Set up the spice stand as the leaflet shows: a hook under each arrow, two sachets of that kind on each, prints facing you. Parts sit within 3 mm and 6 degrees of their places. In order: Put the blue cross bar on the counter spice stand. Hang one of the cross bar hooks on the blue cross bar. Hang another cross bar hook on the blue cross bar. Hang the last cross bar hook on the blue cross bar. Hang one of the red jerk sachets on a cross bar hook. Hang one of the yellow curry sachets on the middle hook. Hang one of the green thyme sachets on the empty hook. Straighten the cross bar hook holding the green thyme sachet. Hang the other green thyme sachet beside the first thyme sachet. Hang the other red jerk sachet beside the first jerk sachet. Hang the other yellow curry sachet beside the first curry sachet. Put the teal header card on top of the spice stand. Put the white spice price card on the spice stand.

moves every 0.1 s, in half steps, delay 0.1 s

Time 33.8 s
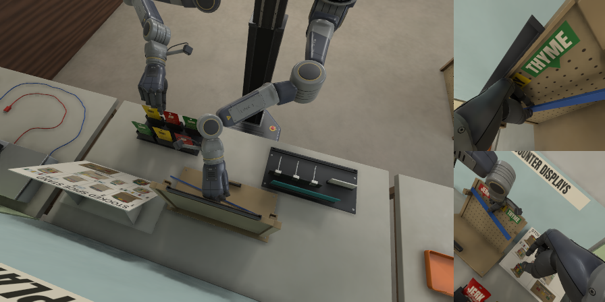C563 R446643363497591458494458410005t515532625i516561626m506544575r490540566l479539560e411608479 L492665293521595478511520597000t506460624i517449626m506455564r490458556l478458551e557612363

R506502494 L504492502499500502500t507488497i501508497
R511508479495500502500 L504482502499500506500t507487496i501509497m500500499
R520518458488500501500 L505474503497500510500r500499499l500500499
R524528438484502501500 L506472501497500510500
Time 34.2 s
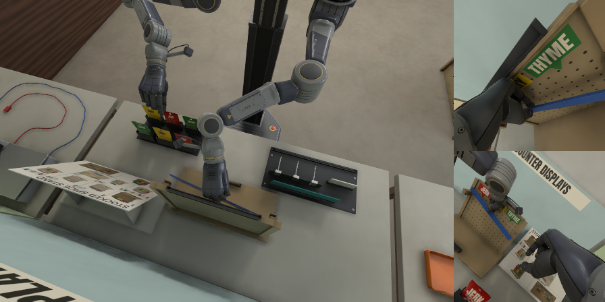C563 R447644360497589455495455411005t515532625i516561626m506544575r490540566l479539560e411616473 L492663293518596477511521597000t507461624i517449625m506455564r490458557l479458552e560610362

R528534425478502502500 L504472500497500510500e517484493
R531536419476500503500 L504474500495500509500m500500499
R532536417477500501500 L504480502496500507500
R532536417477500501500 L504488502
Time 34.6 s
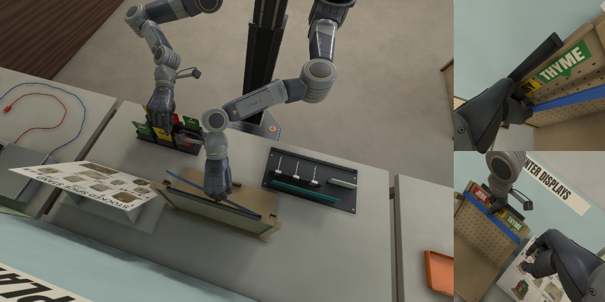C563 R452651344496583444494443418005t515532625i516561626m506544575r490540566l479539560e416634463 L492658293513596475509524597000t507460624i517449626m506455563r490457556l478458551e563608360

R531538419476500503500e567592445
R529536423478502504500 L503498504
R525528436481502501500
R517520455487500500500
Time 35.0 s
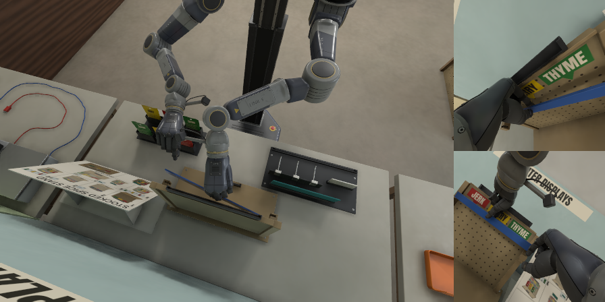C563 R459659325495572431495431428005t515532625i516561626m506544575r490540566l479539560e430654450 L492657293511596474509525597000t507460624i517449626m506455562r490457556l478458551e564608360

R507510470491500500500
R500502479
R496498482497500501500
R496496482
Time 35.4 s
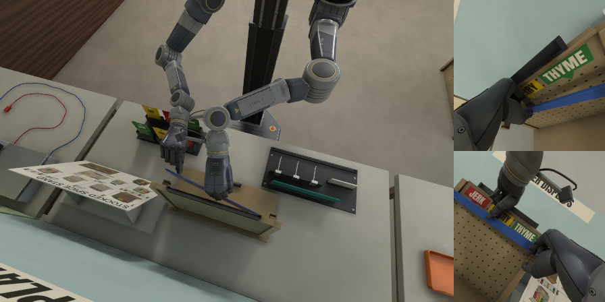C563 R461663317495568427495426432005t515532625i516561626m506544575r490540566l479539560e438660446 L493657293511596474509525597000t507460624i517449626m506455562r490457556l478458551e564608360

R496498482
R494498481
R496498482
R495496484
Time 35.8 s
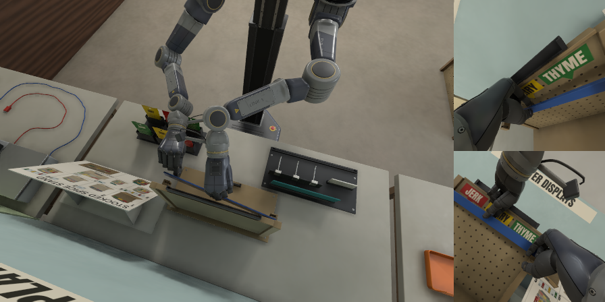C563 R459663313495567426495426433005t515532625i516561625m506544575r490540566l479539560e438659442 L493657293511596474509525597000t507460624i517449626m506455562r490457556l478458551e564608360

R497498489
hold
hold
hold
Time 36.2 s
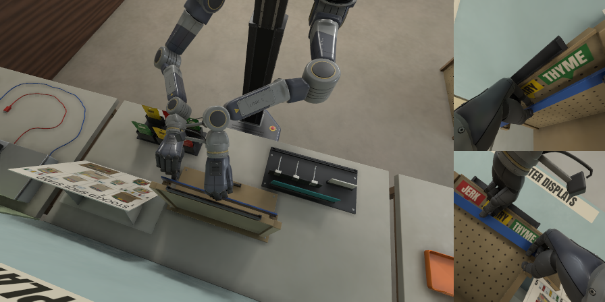C563 R458663310495567426495426433005t515532625i516561625m506544575r490540566l479539560e438658440 L493657293511596474509525597000t507461624i517448626m506455562r490457556l478458551e564608360

hold
Ri499501500 L502502501
L502506501t505487496
L504508502
Ri500501500 L504508502
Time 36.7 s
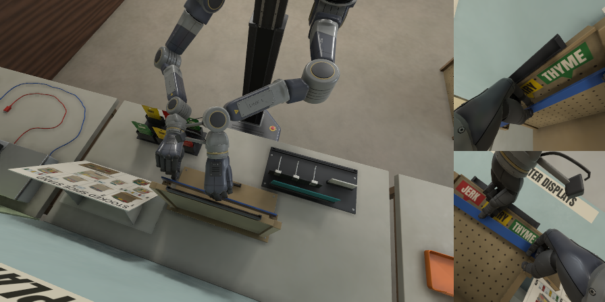C563 R458663310495567426495426433005t515532625i515561625m506544575r490540566l479539560e438658440 L493658293511596474509525597000t507460624i517448626m506455562r490457556l478458551e564608360

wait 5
L503496504
hold
hold
hold
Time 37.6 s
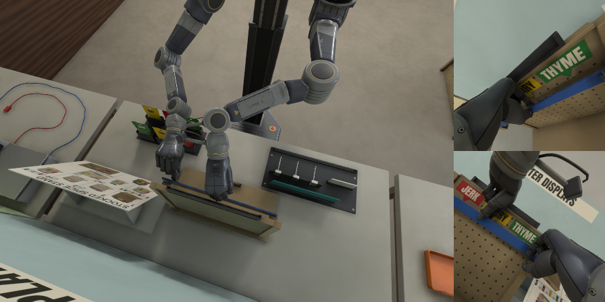C563 R458663310495567426495426433005t515532625i516561625m506544575r490540566l479539560e438658440 L493659293511596474509525597000t507460624i517448626m506455562r490457556l478458551e564609360

R504502502 L501502503
R503508504 L500508504499500497500
R503510504 L500510504
R501510503 L503506504499500497500
R503508504 L503504504499500497500
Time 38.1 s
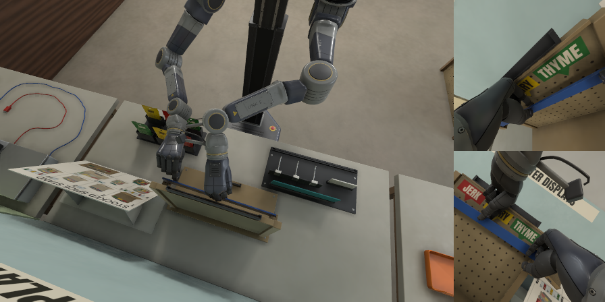C563 R458664310495567426495426433005t515532625i516561625m506544575r490540566l479539560e439660440 L492661293513596474509525596000t507460624i517448626m506455562r490457556l478458551e563610360

R503508506 L503506504499500497500
R504504509 L501508503499502497500
R505500512 L502510501502502496500
R503498515 L502512501502500496500
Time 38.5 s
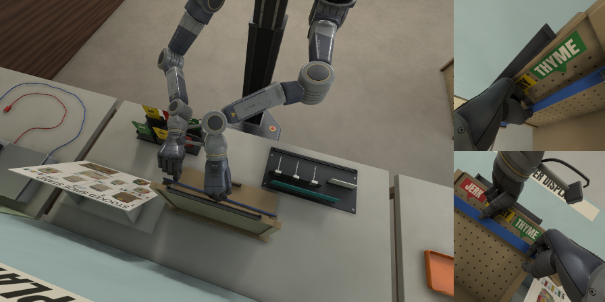C563 R459666311495567426495426433005t515532625i516561625m506544575r490540566l479539560e441661441 L492662293515595474510525596000t507460624i517448626m506455562r490457556l478458551e562611361

R501496519502500501500 L501514503502500496500
R497484532507500499500e460472515
R487472550512500499500e437450525
R481464571516500499500e424434537
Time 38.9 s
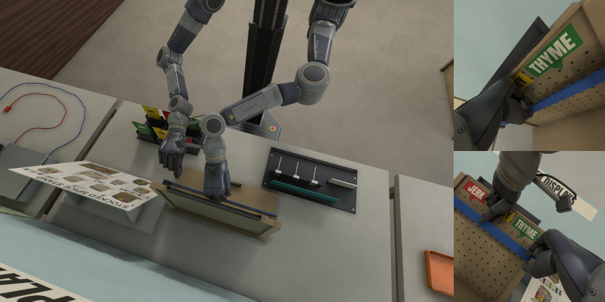C563 R458664317495569428495428431005t515532625i516561625m506544575r490540566l479539560e434657447 L492665293517595475510524597000t507460624i517448626m506455562r490457556l478458551e560612362

R480458585519500499500
R480456589522500498500
R478456588523500499500
R478456588523500499500
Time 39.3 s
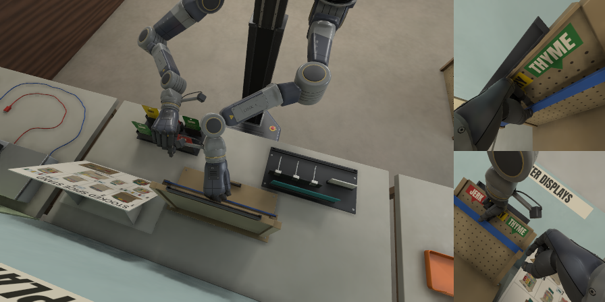C563 R454657333495577437494437423005t515532625i516561625m506544575r490540566l479539560e422645455 L492665293517595475510524597000t507460624i517448626m506455562r490457556l478458551e560612361

R478456588522498498500e454384557
R480456585522498498500e464376560
R483458579519500499500e480384560
R487466563516500499500e494410546
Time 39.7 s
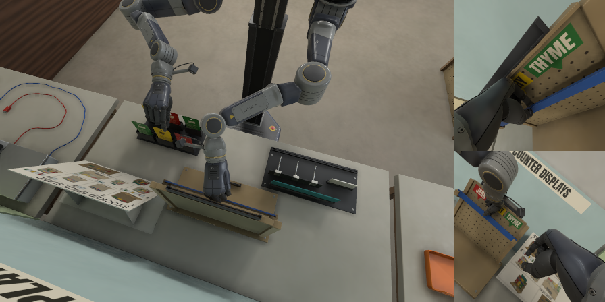C563 R448648352497587451494450413005t515532625i516561625m506544575r490540566l479539560e412621469 L492665293517595475510524597000t507460624i517448626m506455562r490457556l478458551e560612361

R493474544512500499500e499436531
R498486521e500462513
Re499488502 Le493496501
hold
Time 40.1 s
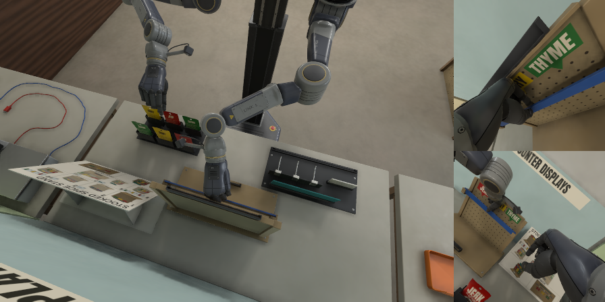C563 R446643363497591458493458409005t515532625i516561625m506544575r490540566l479539560e411606478 L492665293517595475510524597000t507460624i517448626m506455562r490457556l478458551e560612362

hold
hold
hold
R502496501
R504494500
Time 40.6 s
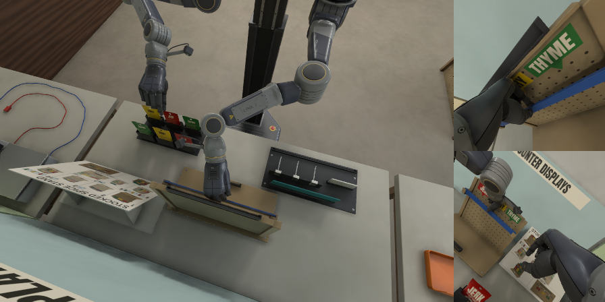C563 R446643363497591458494458409005t515532625i516561625m506544575r490540566l479539560e411606478 L492665293517595475510524597000t507460624i517448626m506455562r490457556l478458551e560611362

hold
R504498502
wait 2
Lt503494498i501506498
Lt501500500i500499500
Lt500501500i500499500
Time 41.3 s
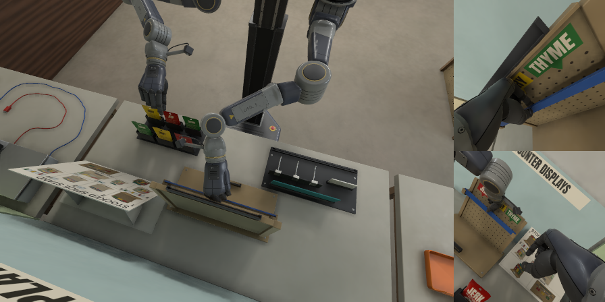C563 R446643362497591458494458410005t515532625i516561625m506544575r490540566l479539560e411606477 L492665293517595475510524597000t507460624i517447626m506455562r490457556l478458551e560611362

Lt500502500i499497500
L503484504t500503500i499496500
L506468506t503508500i499490500m500501503r500501502l500501501
L518460514t505506501i498487499m500501507r500502505l501503503
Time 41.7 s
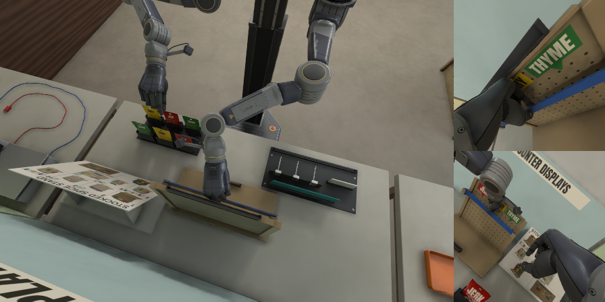C563 R446643362497591458493458410005t515532625i516561625m506544575r490540566l479539560e411606477 L492663293517595475511524597000t506464624i517446626m506455563r490457556l478458551e561610361

L530464525t506499500i499496498m500502507r500501504l501502505
L550480542502500501500t505504500i499493499m500500503l500501503
L569500554501500503500t503505500m500500502r500500502l500500502e582492482
L578520553502504505500t502506500m500500502l500500502
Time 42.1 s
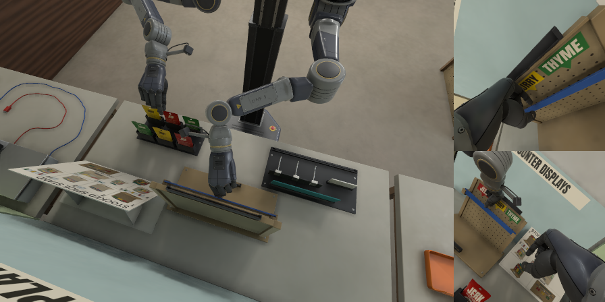C563 R446643363497591458494458410005t515532625i516561625m506544575r490540566l479539560e411606477 L498657299517595475511524597005t513467624i515437625m506457569r490458561l479461555e569607359

L580536549503506506500m500501503r500500502
L580548545504506509500m500500502r500500502l501500502
L579552539506508510500m500500502r500500502e598528511
L578552537506508510500m500499502l500500502e594526518
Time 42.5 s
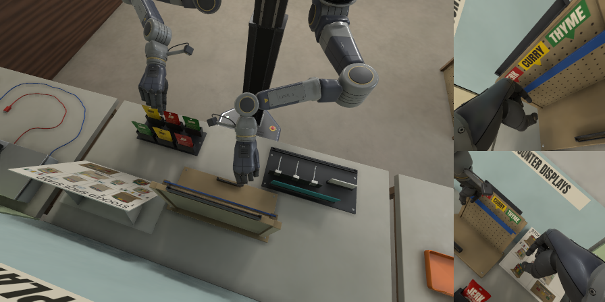C563 R446643363497591458494458410005t515532625i516561625m506544575r490540566l479539560e411606477 L515664309511596475513523596013t515473624i515433625m507457572r490458563l478461557e591610357

L577554538503508511500i500501500r500501501e592528526
L579554539503508511500r500501501l500500501e597528535
L578552537504510509500r500501501
L578552537504510509500r500501501
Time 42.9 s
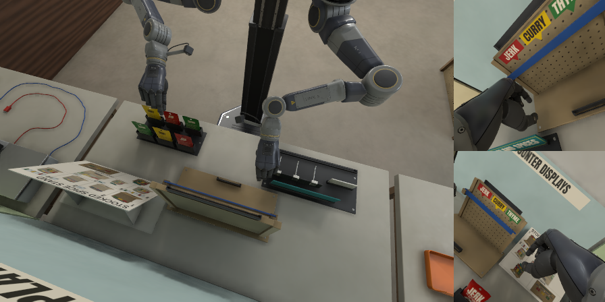C563 R446643362497591458494458410005t515532625i516561625m506544575r490540566l479539560e411606477 L531676318501597478517522596013t515473624i515433625m507457574r490459565l478461559e613616363

L577552538503508511500
L571556537503506508500e573524559
L561556534502504505500e554518551
L543546525e536520539
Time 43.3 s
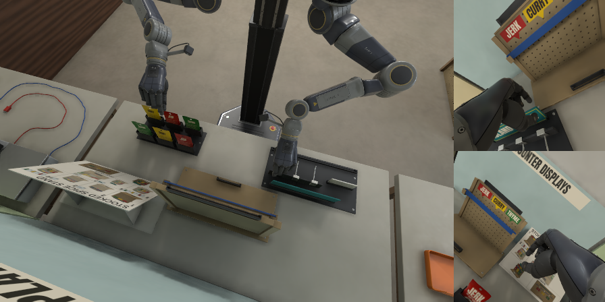C563 R446643363497591458494458410005t515532625i516561625m506544575r490540566l479539560e411606477 L548688326493598480522521595013t515473624i515433625m507456574r490460566l478461559e632623376

L527534517502500501500
L514518507
hold
hold
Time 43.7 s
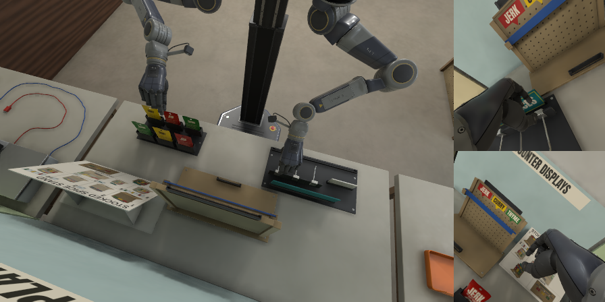C563 R446643362497591458494458409005t515532625i516561625m506544575r490540566l479539560e411606477 L554696330491598481523520595013t515473624i515433625m507456574r490460566l478461559e638626383

hold
hold
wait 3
L500512500
L499524502
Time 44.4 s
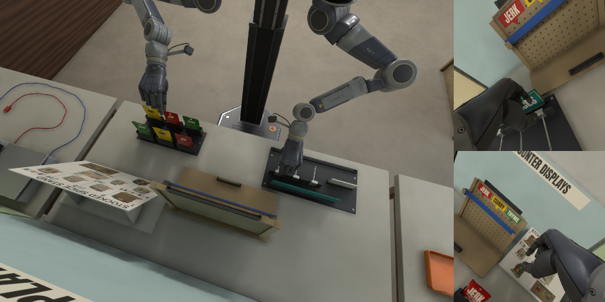C563 R446643362497591458494458410005t515532625i516561625m506544575r490540566l479539560e411606477 L554697330492598481523520595013t515473624i515433625m507456574r490460566l478461559e637627383

L498532504
L498534504t501497500i500503500
L501528503t500496500i500504500
L501516503t500496500i500504500
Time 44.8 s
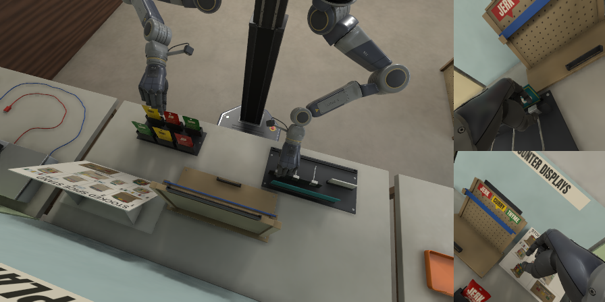C563 R446643362497591458494458409005t515532625i516561625m506544575r490540566l479539560e411606477 L554704330492598481523520595011t515472624i515435625m507456574r490460566l478461559e636632384

L501506503t500496500i500504500
L500500500498500499500t500497500i500504500
Lt500497500i500504500
Lt500497500i501504500
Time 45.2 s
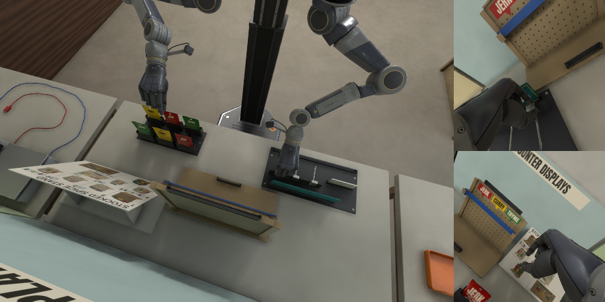C563 R446643363497591458494458410005t515532625i516561625m506544575r490540566l479539560e411606477 L554705330492598481523521595004t515467624i516440625m507456574r490460566l478461559e636633384

Lt500496500i501504500
Lt500501500i500503500
L501496503t501494498i501507498m500500499r500500499
L501482503t501486495i502513494m500500497r500500497l501499498e502482492
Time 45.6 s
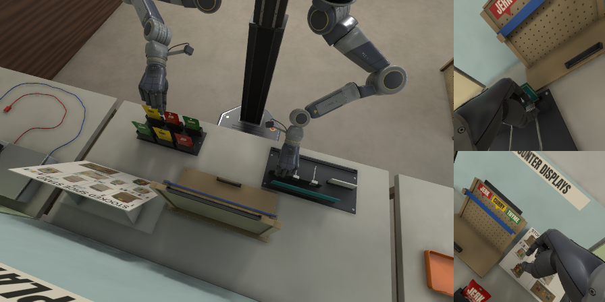C563 R446643362497591458494458410005t515532625i516561625m506544575r490540566l479539560e411606477 L554705330492598481523521595002t515467624i516442626m507456574r490460566l478461559e636633384

L501462503t502480493i503519492
L499440502m500500497r500500497l501500497
L493426501m500500497r500500497l500500498e503450481
L471426496502500501500m500500497r500500497l500500498
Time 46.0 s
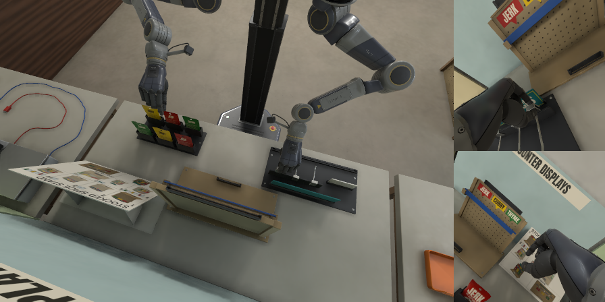C563 R446643362497591458494458410005t515532625i516561625m506544575r490540566l479539560e411606477 L553695330492598481523521595000t515465624i516444625m507456571r490460562l479461557e637628383

L445434489m500500497r500500497l500500498
L424446485e439480443
L414456484m500500497r500499497l501499498e425484440
L410460482e416486445
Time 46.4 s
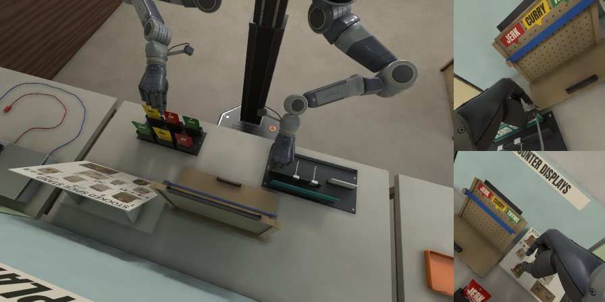C563 R446643362497591458494458409005t515532625i516561625m506544575r490540566l479539560e411606477 L540682327492598482523520595000t515465624i516444625m507456567r490460559l479460554e629620373

L412460483m500500497l500499498
L412458483
L412458483500500500500m500499498r499499499l500499498e414484466
L412460483e411478471
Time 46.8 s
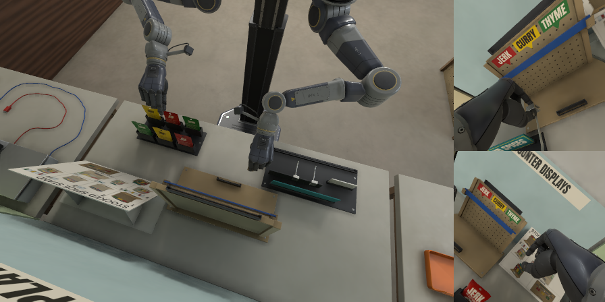C563 R446643362497591458494458410005t515532625i516561625m506544575r490540566l479539560e411606477 L520673323492598482522520595000t515465624i516444625m507456564r490459557l479459552e611618363

L412460483500502500500e412480478
L412460483r500498499e411480485
L413458481500500500500
L413458481
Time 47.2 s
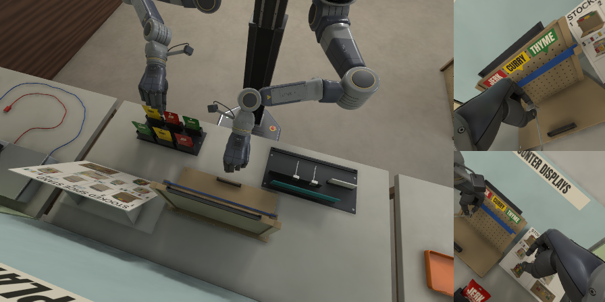C563 R446643362497591458493458409005t515532625i516561625m506544575r490540566l479539560e411606477 L500664318492598483523519595000t515465624i516444625m507455563r490458556l478458551e592613358

L415460482
L419468478e411486510
L426474470e417484515
L435486461
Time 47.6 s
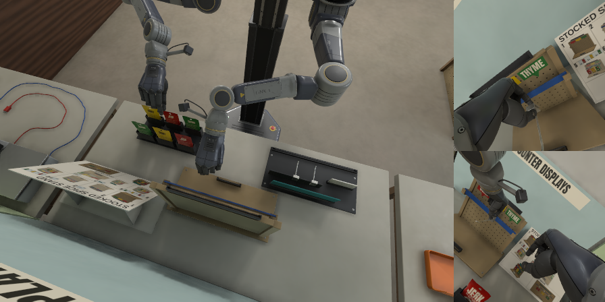C563 R446643363497591458494458410005t515532625i516561625m506544575r490540566l479539560e411606477 L480657313493598483523518596000t515465624i516444625m507455563r490457556l478458551e572609358

L447498454
L462504460
L476502469
L490502481
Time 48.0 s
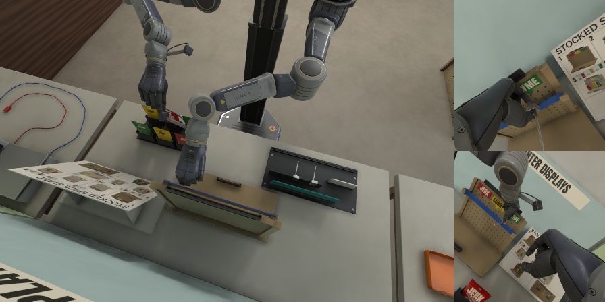C563 R446643362497591458493458409005t515532625i516561625m506544575r490540566l479539560e411606477 L469656304493598483523518596000t515465624i516444625m507455563r490457556l478458551e556609363

hold
hold
L505498503500500500500
hold
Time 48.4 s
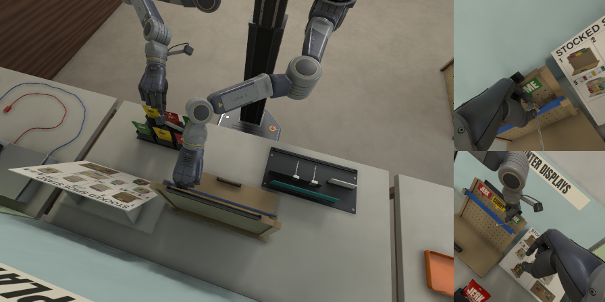C563 R446643363497591458494458410005t515532625i516561625m506544575r490540566l479539560e411606477 L468657302492598483523518596000t515465624i516444625m507455563r490457556l478458551e553609364

hold
L500500500503500499500
L499502497505500498500
L499502497507500499500
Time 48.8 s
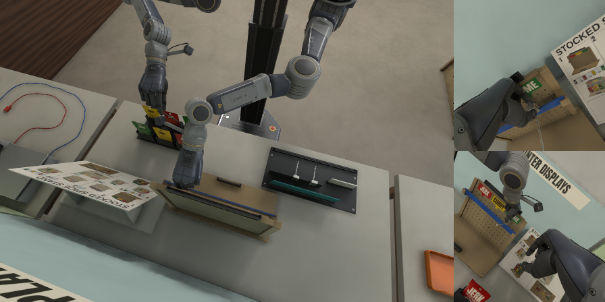C563 R446643363497591458494458410005t515532625i516561625m506544575r490540566l479539560e411606477 L467657302493599485523516596000t515465624i516444625m507455563r490457556l478458551e551609365

L502502496505500498500
L502502496503500499500
L500504496
L502506496
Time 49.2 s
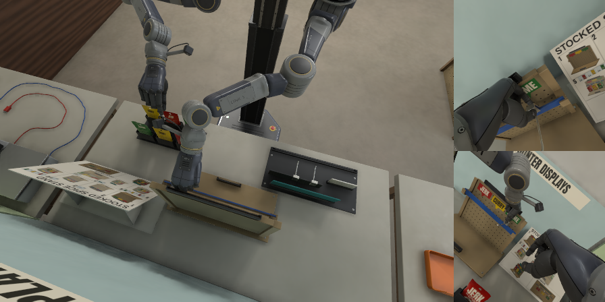C563 R446643363497591458494458410005t515532625i516561625m506544575r490540566l479539560e411606477 L467658301494599488523513596000t515465624i516444625m507455563r490457556l478458551e549609366

L504510497
L504516497
L504518500
L504518500
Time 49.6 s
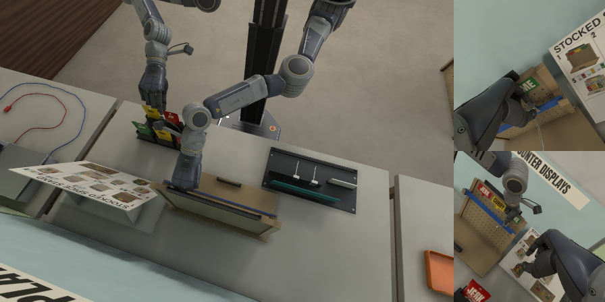C563 R446643363497591458494458410005t515532625i516561625m506544575r490540566l479539560e411606477 L467660301494599487523514596000t515465624i516444625m507455563r490457556l478458551e549611367

L504518500
hold
L504504500
hold
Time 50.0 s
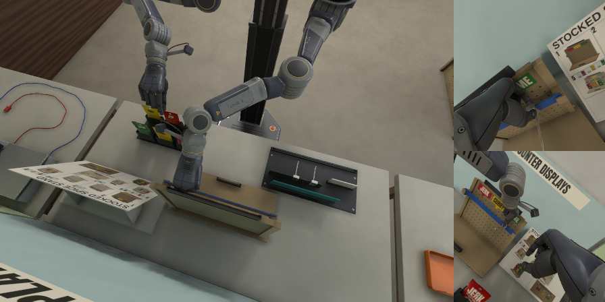C563 R446643363497591458494458410005t515532625i516561625m506544575r490540566l479539560e411606477 L467663301494599487523514596000t515465624i516444625m507455563r490457556l478458551e549612367

hold
L506500501
L507500499t502486495i502513495
Lt501495499i501504499
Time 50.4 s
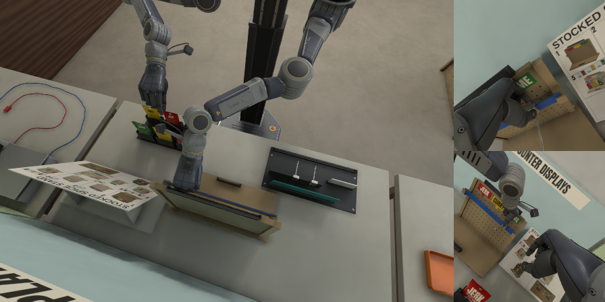C563 R446643363497591458494458410005t515532625i516561625m506544575r490540566l479539560e411606477 L467663301494599487523514596001t515465624i516444625m507455563r490457556l478458551e549612367

L507498499501500498500t500501500i500499500
Lt500502500i500498500
L504496500502500501500t500503500i500497500
L504482500t500504500i499497500
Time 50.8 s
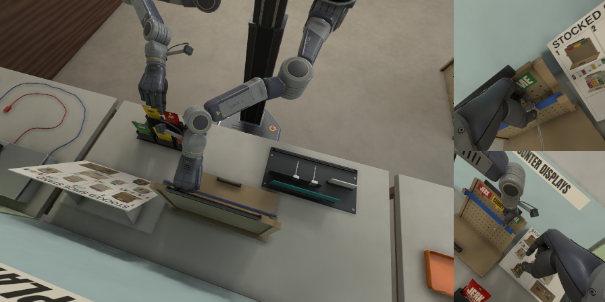C563 R446643363497591458493458410005t515532625i516561625m506544575r490540566l479539560e411606477 L467663301494599487524514596004t515467624i516441625m507455563r490457556l478458551e549612367

L509466505t500503500
L524464519t500501500e531478480
L543474539t500502500i500496500m500500501r500501501l500500501
L569490550t500503500i500495500m500502504r500502504l500501503
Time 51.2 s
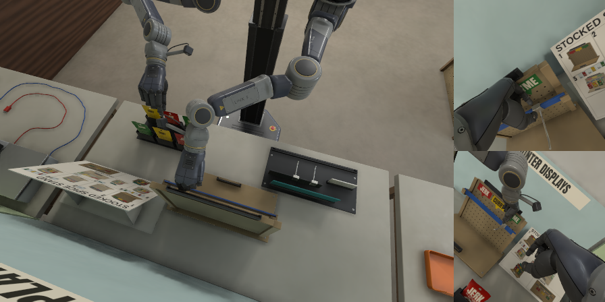C563 R446643362497591458494458410005t515532625i516561625m506544575r490540566l479539560e411606477 L470658304494599487523514596008t515470624i515439625m507455563r490457556l478458551e553610364

L587504553m500501504r500501503l501503504
L597520540499500497500m499501507r500501506l500501504e602508479
L601532524i499499500r500501505l500501502e595510487
L602536517497500496500m500499504r500500504l500500502e593518495
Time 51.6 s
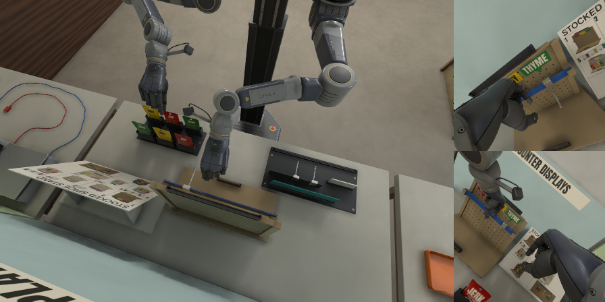C563 R446643363497591458494458410005t515532625i516561625m506544575r490540566l479539560e411606477 L492661313495599486523515596012t515473624i515434625m506457570r490459563l478460555e580610357

L601536515497500496500m500500502r500500502e594518502
L601536515499500497500m500500502r500500502l500500502e588518508
L601536515499500497500m500500502e587518514
L601536515497500496500l501500502e586516521
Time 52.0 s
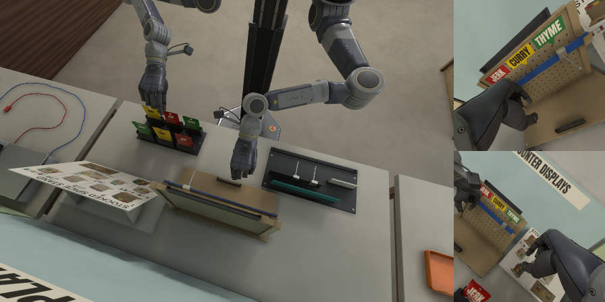C563 R446643363497591458494458410005t515532625i516561625m506544575r490540566l479539560e411606477 L511668316497599484524516596013t515473624i515433625m506457573r490459565l478461557e595614358

L601536515497500496500e585514527
L601536515497500496500m500500501e586514534
L599536514l500500501e585512540
L599534514496500498500e584508547
